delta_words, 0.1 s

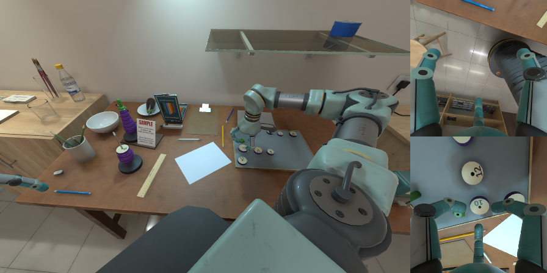R 184 506 487, 0 100 0, -79 0 -61, 48, tips 0 -32 133, 28 16 133, -27 16 132. L -451 336 127, 0 100 0, 75 0 66, 142, tips 0 82 147, 71 -41 147, -71 -41 147. Base. Head -41 43. Camera 547, 0 69 73, 100 0 0

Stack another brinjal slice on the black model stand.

R left 2 near 1t500500501i500499500m500500500 L right 0 B500500500
